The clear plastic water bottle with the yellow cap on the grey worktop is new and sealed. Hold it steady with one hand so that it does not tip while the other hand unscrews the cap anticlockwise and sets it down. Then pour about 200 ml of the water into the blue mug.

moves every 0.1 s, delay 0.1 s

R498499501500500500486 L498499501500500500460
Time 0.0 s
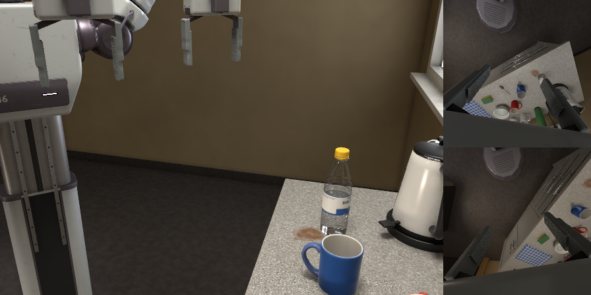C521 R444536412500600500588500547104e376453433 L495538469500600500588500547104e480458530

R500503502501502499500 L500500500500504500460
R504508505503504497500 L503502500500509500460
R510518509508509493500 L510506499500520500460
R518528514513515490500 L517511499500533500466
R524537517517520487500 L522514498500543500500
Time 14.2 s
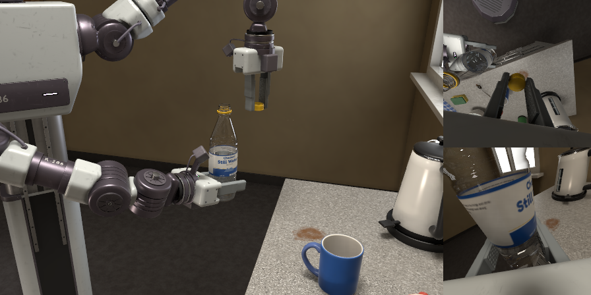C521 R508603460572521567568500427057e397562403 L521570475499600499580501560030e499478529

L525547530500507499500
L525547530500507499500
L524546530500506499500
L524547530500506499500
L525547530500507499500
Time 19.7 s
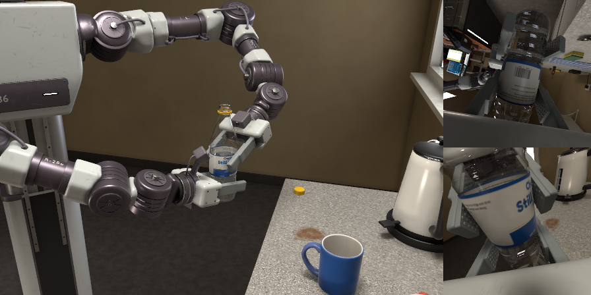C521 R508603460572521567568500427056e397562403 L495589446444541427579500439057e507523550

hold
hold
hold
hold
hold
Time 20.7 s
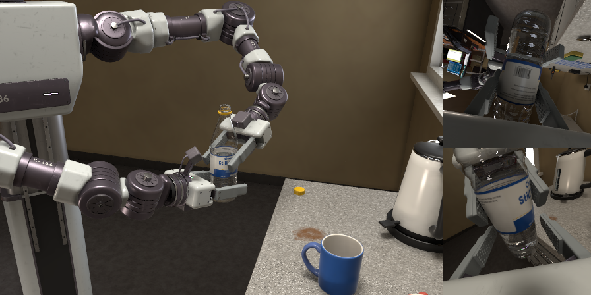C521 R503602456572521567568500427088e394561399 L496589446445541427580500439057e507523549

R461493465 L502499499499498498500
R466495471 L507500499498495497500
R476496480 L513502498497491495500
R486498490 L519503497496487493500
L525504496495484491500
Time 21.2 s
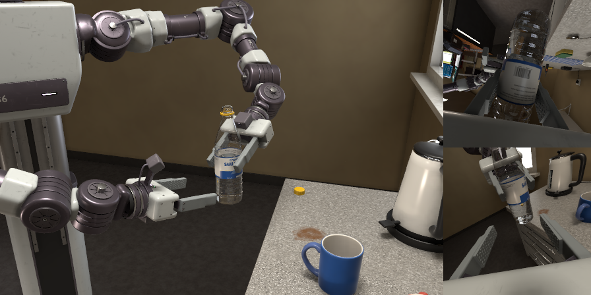C521 R487600441572521566568500427088e378557385 L499590445454541421585494447057e507521550

L528505495495483490500
L528505495496482490500
L528506495497481489500
L528506495497481489500
L528506496497482488500
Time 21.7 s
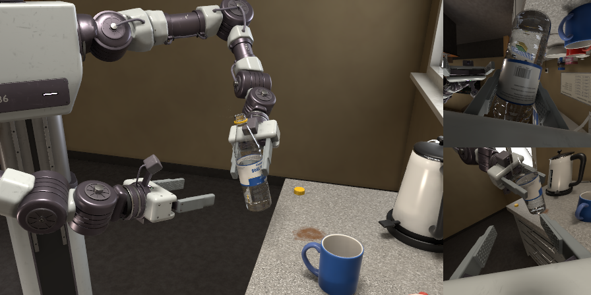C521 R487600440571521567568500427088e377557385 L515593442489540409594475477057e506520552

L529506497498482488500
L529507498499481488500
L529507498500481489500
L528507498501481489500
L528507498502481488500
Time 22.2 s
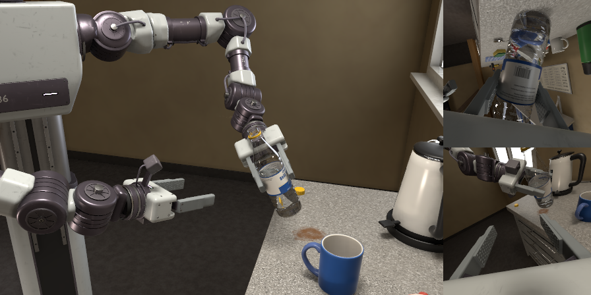C521 R487600440571521567568500427088e377557385 L529597441523537410590457505057e507526550

L528508499503481488500
L528508500503481488500
L527507500503482489500
L527507500504482489500
L528507501505481489500
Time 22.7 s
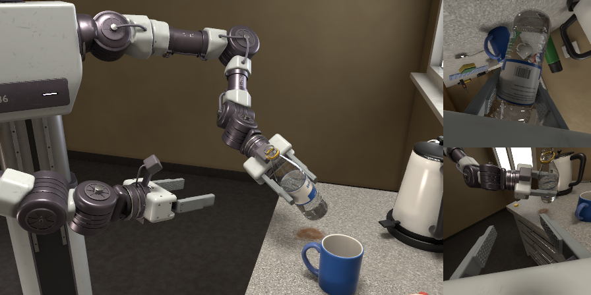C521 R487600440571521567568500427088e377557385 L544602440557533425574440530057e510539544

L527507501506481490500
L526507501507481490500
L525507502507481490500
L525508502508481491500
L525509502509481491500
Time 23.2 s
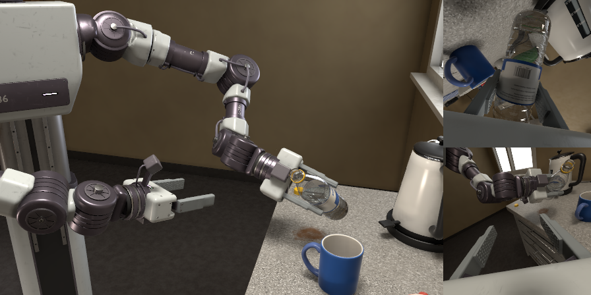C521 R487600440571521567568500427088e377557385 L560607441585527455547423544057e509557532

L524509502509481492500
L523509503509481493500
L521507503510482493500
L518507503511484493500
L514504503511487494500
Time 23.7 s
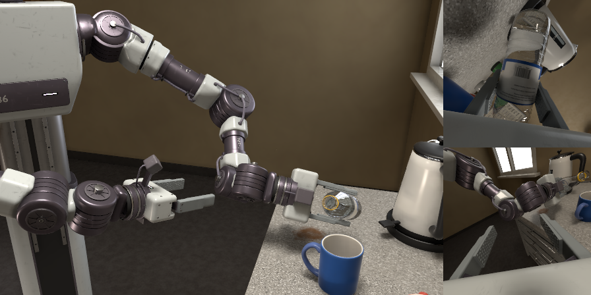C521 R487600440571521567568500427088e377557385 L573613442597520489523412541057e505574511

L510501503511491494500
L505498503511494495500e495504477
L501497503510497495500
R498498501 L499495502508499496500
L498497501506500498500
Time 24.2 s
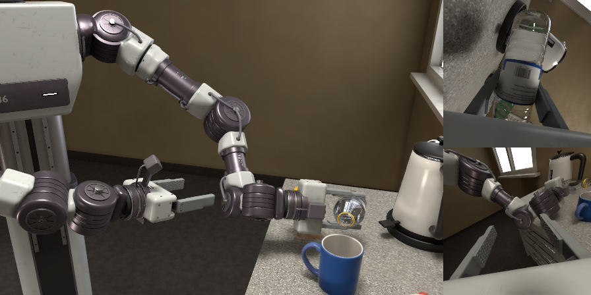C521 R487600440571521567568500427088e377557385 L578615444599512503511405528057e501578497

hold
hold
hold
hold
hold
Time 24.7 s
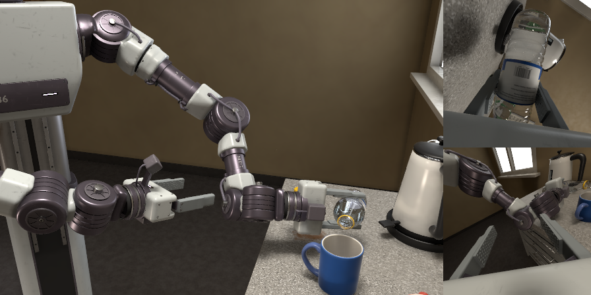C521 R487600440571521567568500427088e377556385 L578615444599510504509403523057e501578496

hold
L498497501
hold
hold
hold
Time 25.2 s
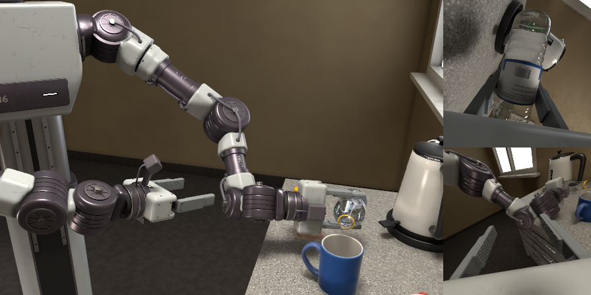C521 R487600440571521567568500427088e377556385 L578614444599510504509403523057e501578497

hold
hold
L498494501504500498500
L499491500508500496500
L499488500511500495500
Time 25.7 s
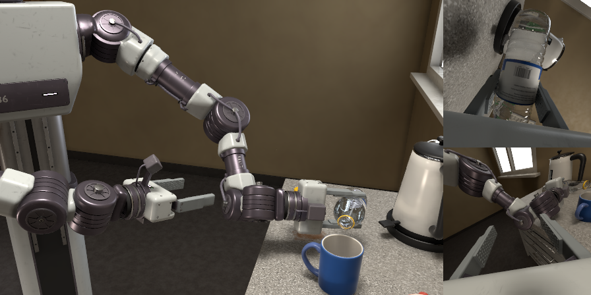C521 R487600440571521567568500427088e377556385 L578614444600509504508402520057e501578496

L498488500513500495500
L497487501513500495500
L497488501511500495500
L497491501507500497500
hold
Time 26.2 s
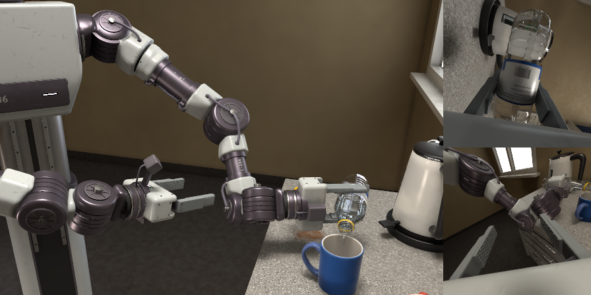C521 R487600440571521567568500427088e377556385 L579609444600500505500400501057e501578492

L498496500501500499500
L498497500501500499500
L497497500
L497496500501500500500
L497496501501500499500
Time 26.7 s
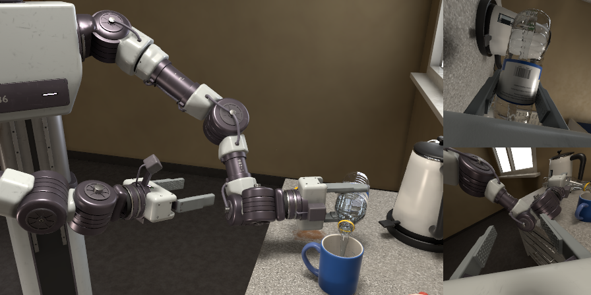C521 R487600440571521567568500427088e377556385 L579608444600499505499400497057e501578492

L498496501501500499500
L497497501501500499500
L498496500
L497496500502500500500
hold
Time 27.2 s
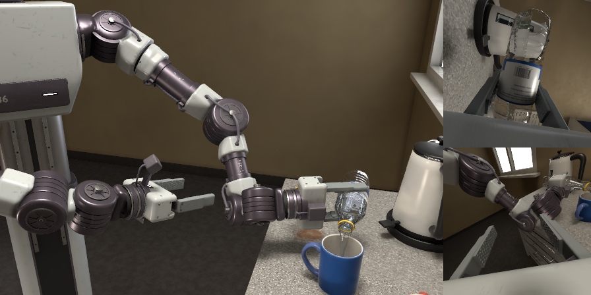C521 R487600440571521567568500427088e377556385 L579608443600498505498400495057e501578491

L498496501501500499500
L498496501501500499500
L497496501
L497496501501500499500
L498496500501500499500e502496497
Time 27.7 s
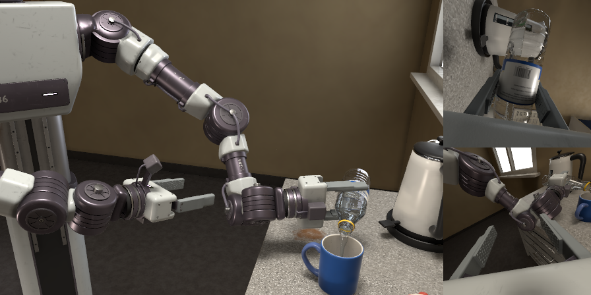C521 R487600440571521567568500427088e377556385 L579607443600497505498400493057e501577491

L498496500e503494497
L498495501501500499500e503494497
L497496501502500499500e502496498
Le502496497
L497496500
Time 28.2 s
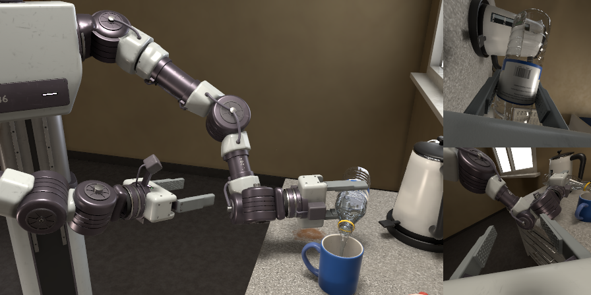C521 R487600440571521567568500427088e377556385 L579606443600496505496401490057e502575490

L497496501501500500500
L497496500e502496498
L498496501501500499500e502496498
L498496501501500499500
L497497501
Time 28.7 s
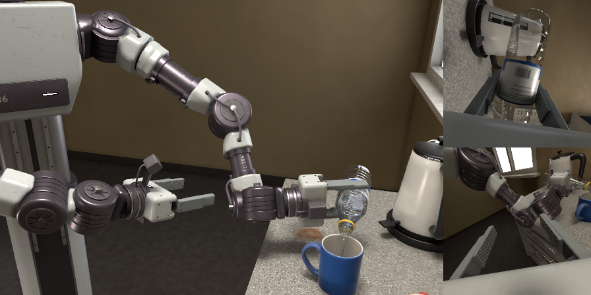C521 R487600440571521567568500427088e377556385 L579605443600495505496401489057e503573489

hold
hold
hold
hold
Le502497498
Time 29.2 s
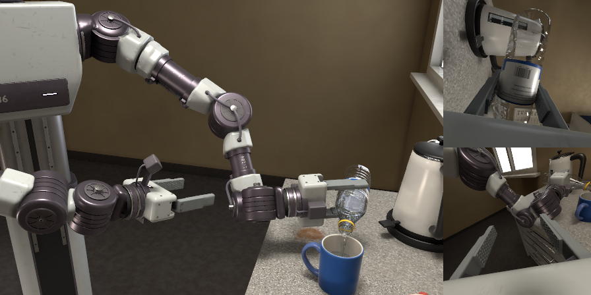C521 R487600440571521567568500427088e377556385 L579605443600495504495401489057e503573489

hold
L497497501
hold
hold
L497500502498500501500
